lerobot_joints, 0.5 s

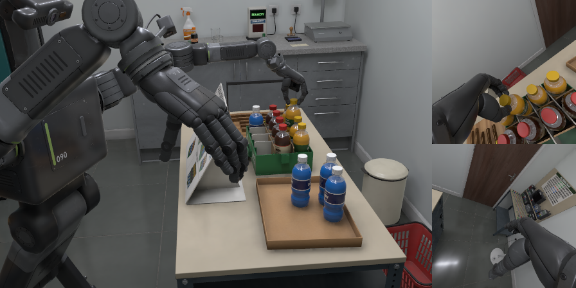R joints 113 39 -72 75 -103 96 -146, 552 -248 459, 0 0 -100, 100 0 0, 96, tips 15 -12 123, 21 106 124, 4 106 125, -13 107 122, -28 104 102. L joints 113 76 -113 51 97 -55 -3, 470 718 210, 0 0 -100, -91 -40 0, 21, tips 14 -30 124, 24 -66 125, 6 -66 125, -10 -43 56, -22 -42 51. Torso joints 364. Base. Camera 782 -719 731, -36 83 -43, 92 38 -4
{"right_j1.pos": 113.5, "right_j2.pos": 39.4, "right_j3.pos": -72.1, "right_j4.pos": 75.3, "right_j5.pos": -102.6, "right_j6.pos": 95.7, "right_j7.pos": -146.3, "right_grip.pos": 100, "right_thumb_x.pos": 15.0, "right_thumb_y.pos": -12.0, "right_thumb_z.pos": 123.1, "right_index_x.pos": 21.1, "right_index_y.pos": 105.6, "right_index_z.pos": 124.2, "right_middle_x.pos": 4.0, "right_middle_y.pos": 106.3, "right_middle_z.pos": 125.3, "right_ring_x.pos": -12.5, "right_ring_y.pos": 106.7, "right_ring_z.pos": 121.6, "right_little_x.pos": -28.1, "right_little_y.pos": 104.4, "right_little_z.pos": 102.2, "left_j1.pos": 112.7, "left_j2.pos": 75.8, "left_j3.pos": -113.5, "left_j4.pos": 50.8, "left_j5.pos": 96.6, "left_j6.pos": -55.2, "left_j7.pos": -2.7, "left_grip.pos": 22, "left_thumb_x.pos": 14.5, "left_thumb_y.pos": -29.9, "left_thumb_z.pos": 124.2, "left_index_x.pos": 24.1, "left_index_y.pos": -65.5, "left_index_z.pos": 125.0, "left_middle_x.pos": 5.7, "left_middle_y.pos": -65.8, "left_middle_z.pos": 124.6, "left_ring_x.pos": -10.3, "left_ring_y.pos": -42.8, "left_ring_z.pos": 55.9, "left_little_x.pos": -22.1, "left_little_y.pos": -42.3, "left_little_z.pos": 50.7, "t1.pos": 363.8, "forward.pos": 0.0, "left.pos": 0.0, "turn_left.pos": 0.0}

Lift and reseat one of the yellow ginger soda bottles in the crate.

{"right_j1.pos": 113.4, "right_j2.pos": 39.5, "right_j3.pos": -72.0, "right_j4.pos": 75.3, "right_j5.pos": -102.5, "right_j6.pos": 95.7, "right_j7.pos": -146.3, "right_grip.pos": 100, "right_thumb_x.pos": 14.9, "right_thumb_y.pos": -12.0, "right_thumb_z.pos": 123.1, "right_index_x.pos": 21.1, "right_index_y.pos": 105.6, "right_index_z.pos": 124.2, "right_middle_x.pos": 3.9, "right_middle_y.pos": 106.3, "right_middle_z.pos": 125.3, "right_ring_x.pos": -12.6, "right_ring_y.pos": 106.7, "right_ring_z.pos": 121.6, "right_little_x.pos": -28.2, "right_little_y.pos": 104.3, "right_little_z.pos": 102.2, "left_j1.pos": 106.1, "left_j2.pos": 76.6, "left_j3.pos": -113.3, "left_j4.pos": 51.8, "left_j5.pos": 99.1, "left_j6.pos": -49.0, "left_j7.pos": -2.6, "left_grip.pos": 6, "left_thumb_x.pos": 15.0, "left_thumb_y.pos": -41.0, "left_thumb_z.pos": 121.4, "left_index_x.pos": 23.1, "left_index_y.pos": -58.6, "left_index_z.pos": 123.0, "left_middle_x.pos": 5.7, "left_middle_y.pos": -59.5, "left_middle_z.pos": 122.6, "left_ring_x.pos": -10.6, "left_ring_y.pos": -42.4, "left_ring_z.pos": 55.7, "left_little_x.pos": -21.7, "left_little_y.pos": -42.3, "left_little_z.pos": 50.6, "t1.pos": 363.9, "forward.pos": 0.1, "left.pos": -0.1, "turn_left.pos": 0.0}
